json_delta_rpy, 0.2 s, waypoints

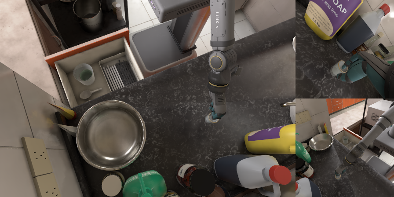R 164 611 261, 3 10 -99, 31 95 10, 10, tips 12 23 105, 13 55 106, 5 37 62. Camera 472 628 950, -15 -22 -96, -91 42 5

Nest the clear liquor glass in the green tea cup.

{"arm": {"position": {"x": 0.1, "y": 0.5, "z": -10.4}, "rotation": {"roll": 0.1, "pitch": 0.0, "yaw": 0.0}, "thumb": {"thumb_x": -0.2, "thumb_y": 0.0, "thumb_z": 0.0}, "index": {"index_x": -0.1, "index_y": 0.0, "index_z": 0.0}, "middle": {"middle_x": 0.0, "middle_y": 0.0, "middle_z": 0.2}}}
